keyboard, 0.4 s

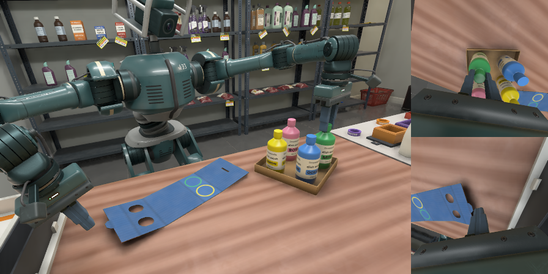R -269 330 340, 23 95 19, -74 30 -60, 0. L 339 247 588, 0 100 0, -82 0 -57, 23. Base. Camera 393, -3 41 91, 100 6 0

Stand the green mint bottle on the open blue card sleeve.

L> a1 r80 x4
